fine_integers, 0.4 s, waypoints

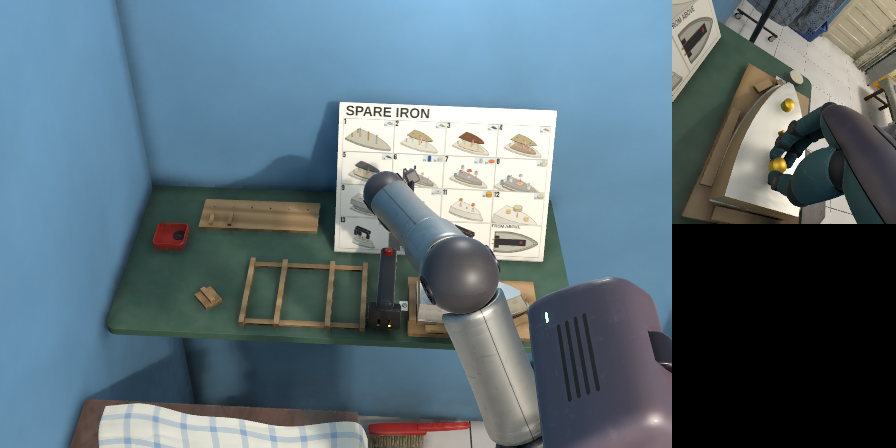R 453 -209 919, 1 -1 -100, -82 -58 0, 9, tips 15 34 124, 24 58 125, 6 57 125, -10 43 56, -22 42 51. Base. Camera -202 623 2014, 56 -49 -67, -66 -75 0
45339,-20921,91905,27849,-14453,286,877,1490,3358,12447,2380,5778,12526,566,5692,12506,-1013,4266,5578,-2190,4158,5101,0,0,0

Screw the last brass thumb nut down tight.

45201,-20880,91951,23520,-20855,56,1311,1462,3006,12453,2410,6069,12538,567,6009,12522,-1064,4202,5615,-2126,4080,5132,6,2,2
